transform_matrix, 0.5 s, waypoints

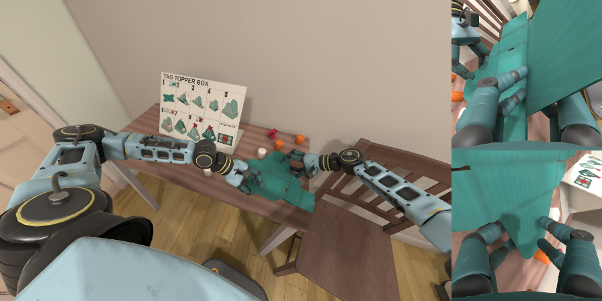R 587 -14 48, 8 78 -62, 24 59 77, 31, tips 19 -24 131, 19 24 131, -19 23 131, -19 -23 131. L 404 61 96, 25 -74 -63, -91 5 -42, 0, tips 19 7 130, 19 -4 130, -19 -6 130, -19 6 130. Base. Head 27 48. Camera 124 38 569, 59 31 -74, 46 -89 0
right matrix: -0.968 0.239 0.075 0.587 0.207 0.593 0.778 -0.014 0.142 0.769 -0.624 0.048; gripper: 0.031; thumb: 0.019 -0.024 0.131; index: 0.019 0.024 0.131; middle: -0.019 0.023 0.131; ring: -0.019 -0.023 0.131
left matrix: -0.342 -0.907 0.248 0.404 -0.673 0.052 -0.738 0.061 0.656 -0.419 -0.628 0.096; gripper: 0.000; thumb: 0.019 0.007 0.130; index: 0.019 -0.004 0.130; middle: -0.019 -0.006 0.130; ring: -0.019 0.006 0.130
base: 0.000 0.000 0.000
head: 0.480 0.838

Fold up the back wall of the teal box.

right matrix: -0.979 -0.197 0.050 0.585 -0.078 0.590 0.804 -0.009 -0.188 0.783 -0.593 0.040; gripper: 0.000; thumb: 0.019 -0.010 0.128; index: 0.019 0.006 0.125; middle: -0.019 0.006 0.125; ring: -0.019 -0.005 0.126
left matrix: -0.158 -0.983 0.095 0.412 -0.688 0.041 -0.725 0.059 0.708 -0.180 -0.683 0.042; thumb: 0.019 -0.011 0.121; index: 0.019 0.024 0.110; middle: -0.019 0.023 0.111; ring: -0.019 -0.022 0.112
